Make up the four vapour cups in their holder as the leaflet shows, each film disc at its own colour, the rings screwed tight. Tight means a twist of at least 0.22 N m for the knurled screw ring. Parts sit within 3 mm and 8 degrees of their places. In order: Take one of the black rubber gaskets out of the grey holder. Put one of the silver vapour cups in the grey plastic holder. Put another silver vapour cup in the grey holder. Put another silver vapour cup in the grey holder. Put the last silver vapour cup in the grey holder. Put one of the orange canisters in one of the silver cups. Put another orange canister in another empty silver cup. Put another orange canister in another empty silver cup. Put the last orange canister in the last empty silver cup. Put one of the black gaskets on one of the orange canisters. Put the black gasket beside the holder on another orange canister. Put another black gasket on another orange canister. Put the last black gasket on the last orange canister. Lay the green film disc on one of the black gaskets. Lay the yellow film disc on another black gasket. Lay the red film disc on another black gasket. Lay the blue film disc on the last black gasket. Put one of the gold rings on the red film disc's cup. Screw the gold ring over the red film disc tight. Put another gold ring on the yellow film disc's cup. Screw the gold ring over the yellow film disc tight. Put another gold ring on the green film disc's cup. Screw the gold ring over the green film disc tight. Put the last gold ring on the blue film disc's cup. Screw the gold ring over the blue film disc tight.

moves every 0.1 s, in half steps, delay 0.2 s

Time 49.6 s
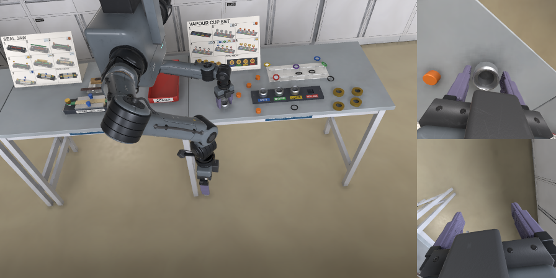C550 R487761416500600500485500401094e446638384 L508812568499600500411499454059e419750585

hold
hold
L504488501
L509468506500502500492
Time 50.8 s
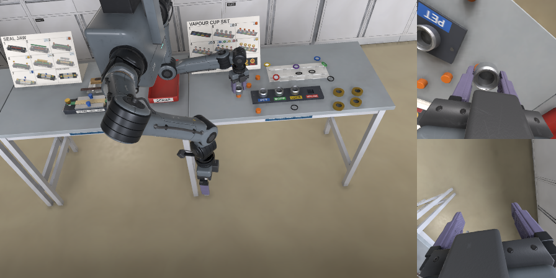C550 R487761416500600500485500401094e446638384 L532798585499600499407499463048e443752579

L589498558501508499500
L591500556501508499500
L591498556500508500500
L589498558500508500500
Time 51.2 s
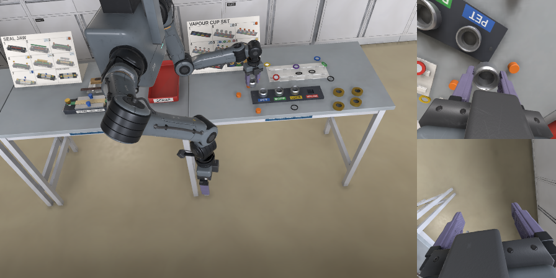C550 R487761416500600500485500401094e446638384 L549798596499600500405499468048e458751582

L586498555501508499500
L579498551501508499500
L567498544501506499500
L548500531501504499500
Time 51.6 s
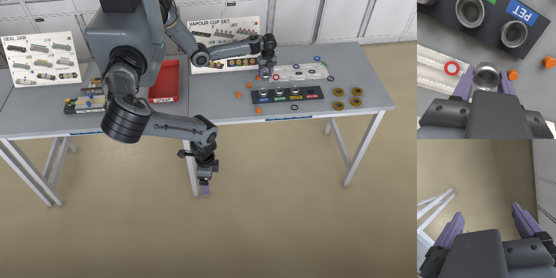C550 R487761416500600500485500401094e446638384 L569798608498600500404498474048e479743589

L527500518500504500500
L510500507
hold
hold
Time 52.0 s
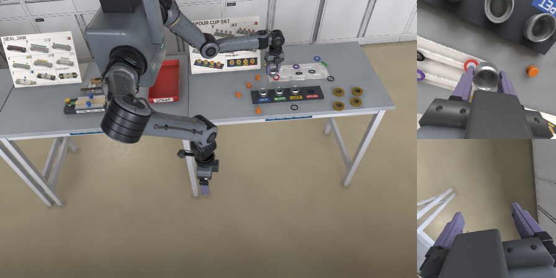C550 R487761416500600500485500401094e446638384 L578798614499600500403498477048e491735595

hold
B504501498
B515503491
L504498499 B530506481
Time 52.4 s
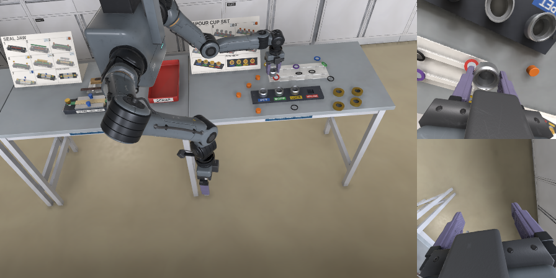C550 R487761416500600500485500401094e446638384 L578798614499600500403499477048e491735595

B543508472
B551511467
B553512466
B550512468
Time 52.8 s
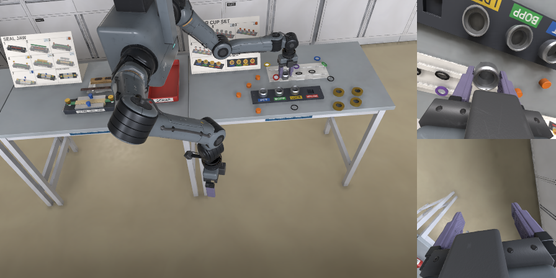C550 R494761412500600500479500402094e451638383 L598798604499600500401499484048e506735591

B541510474
B528507482
B513503491
hold
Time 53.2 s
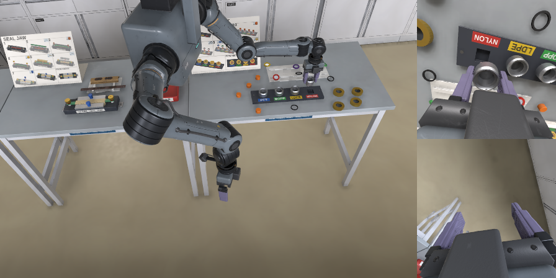C550 R506761407500600500470500405094e459638382 L626798590499600500400499492048e535735584

hold
hold
hold
hold
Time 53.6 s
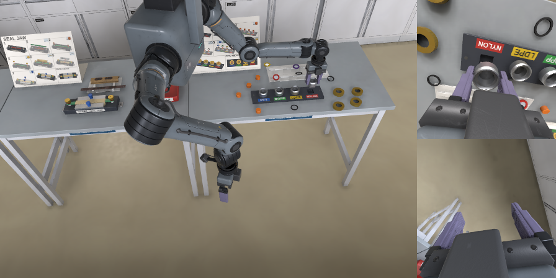C550 R506761407500600500469500405094e461638382 L627798588498600500400498493048e539735583

hold
L500514500
L498530499
L498540499
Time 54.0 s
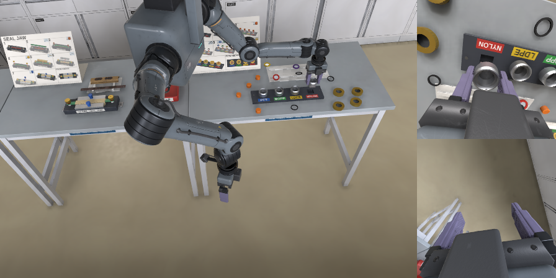C550 R506761407500600500469500405094e461638382 L628798588499600500400499493048e539735583

L500544500
L502538501
L500530500
L500518500
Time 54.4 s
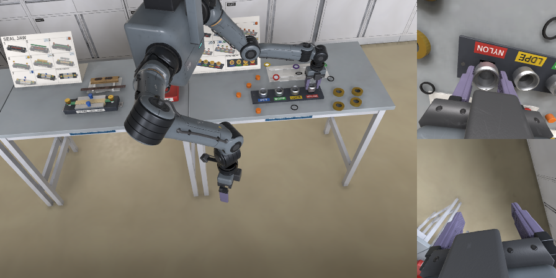C550 R506761407500600500469500405094e461638382 L628807588498600500400498493048e540734584

L500510500
hold
hold
hold
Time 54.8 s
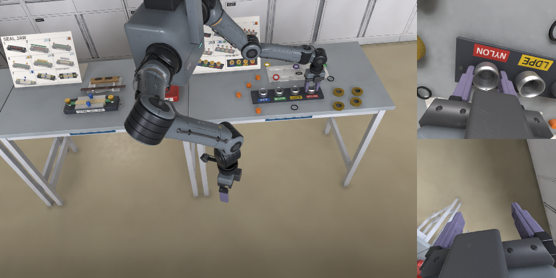C550 R506761407500600500469500405094e461638382 L628811588499600500400499493048e541733584

L500500500
hold
hold
hold
L500500500500500500514
L500500500500500500511
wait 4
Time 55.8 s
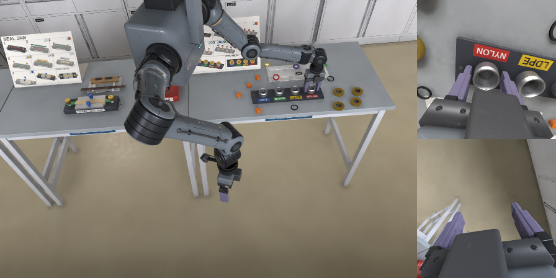C550 R506761407500600500469500405094e461638382 L628811588499600500400499493061e541733584

hold
hold
L499480502500500500495
L496458499
L485438494
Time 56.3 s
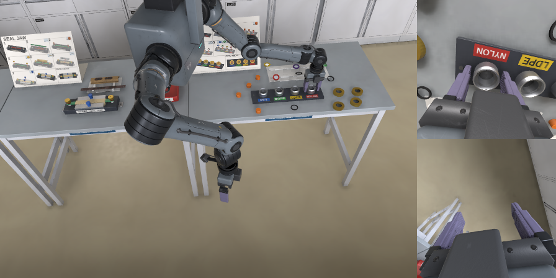C550 R506761407500600500469500405094e461638382 L628810588499600500400499493054e541733584

L469432488
L440456477500500500500
L416486467
L400504461
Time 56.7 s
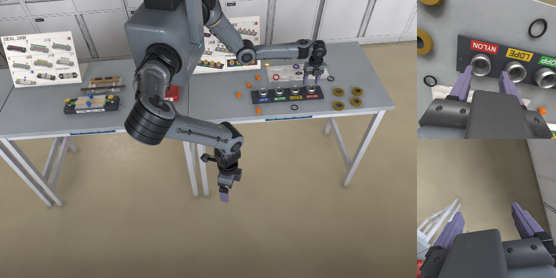C550 R506761407500600500469500405094e461638382 L623797586500600500400500493054e535738582

L400504461
L403502460
L403502460
L403502460
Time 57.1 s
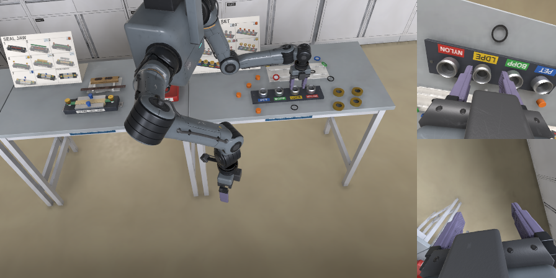C550 R506761407500600500469500405094e461638382 L602796578500600500400500493054e515748577

L402502462
L405502462
L405504462
L405510462
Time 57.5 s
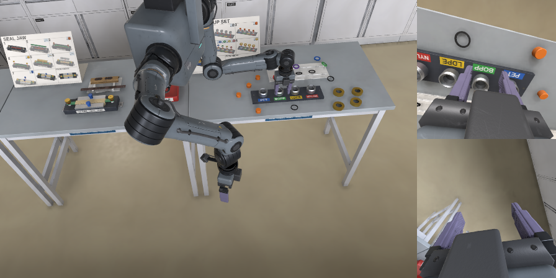C550 R506761407500600500469500405094e461638382 L581797569500600500400500493054e495752574

L406516463
L416526467
L429536472498500499500
L454538482
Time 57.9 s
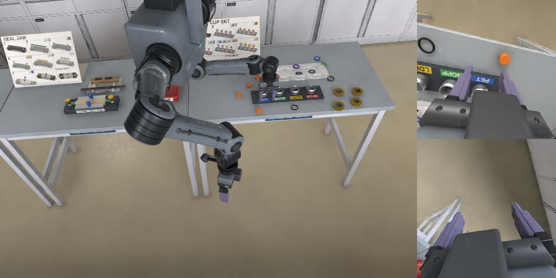C550 R506761407500600500469500405094e461638382 L559800559499600500400499493054e471751577

L479534492
L495520497
L498506499
hold
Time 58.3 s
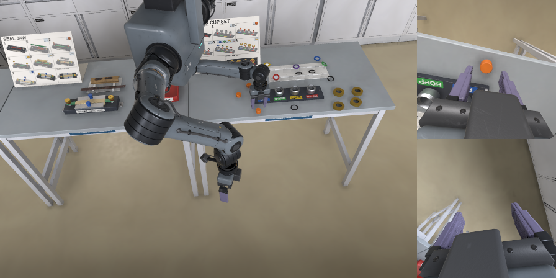C550 R506761407500600500469500405094e461638382 L552807557500600500400500493054e465750581

hold
L500500500500500500485
hold
hold
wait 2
